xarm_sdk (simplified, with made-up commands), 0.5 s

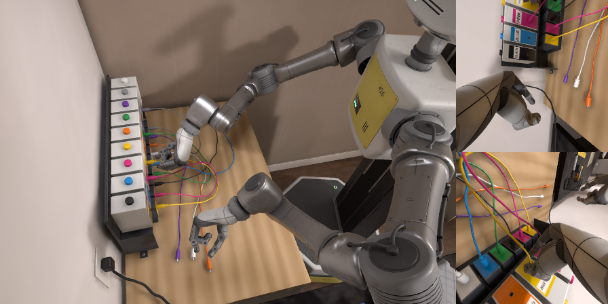R 778 120 154, 86 4 -51, -25 91 -34, 7, tips 16 34 134, 17 67 135, 7 47 79, -11 44 70. L 606 418 175, 17 64 -75, -97 26 0, 12, tips 15 -31 134, 16 -70 136, 6 -47 80, -11 -43 71. Base. Camera 568 691 966, -2 -61 -79, -100 -3 4
right.set_servo_cartesian([777.8, 119.8, 153.6, -146.2, 52.0, -136.9])
right.set_gripper_position(56)
right.move_thumb(15.8, 33.9, 134.0)
right.move_index(16.7, 66.6, 135.5)
right.move_middle(7.0, 47.4, 79.1)
right.move_ring(-10.7, 43.5, 70.4)
left.set_servo_cartesian([605.7, 418.0, 175.3, -179.7, 41.8, -104.6])
left.set_gripper_position(95)
left.move_thumb(15.3, -30.8, 134.0)
left.move_index(16.5, -69.7, 135.7)
left.move_middle(6.4, -47.4, 79.9)
left.move_ring(-10.7, -43.2, 71.3)
base.move(0.0, 0.0, 0.0)

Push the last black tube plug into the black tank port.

right.set_servo_cartesian([732.6, 102.8, 183.4, -147.6, 52.5, -141.4])
right.set_gripper_position(98)
right.move_thumb(14.8, 30.3, 134.0)
right.move_index(15.9, 71.3, 135.6)
right.move_middle(6.9, 47.5, 80.4)
right.move_ring(-10.7, 43.5, 70.7)
left.set_servo_cartesian([605.9, 417.9, 175.2, -179.7, 41.8, -104.6])
left.set_gripper_position(94)
left.move_thumb(15.5, -30.5, 134.3)
left.move_index(16.3, -69.5, 135.6)
left.move_middle(6.2, -47.4, 80.0)
left.move_ring(-10.7, -43.3, 71.2)
base.move(0.1, 0.0, 0.0)
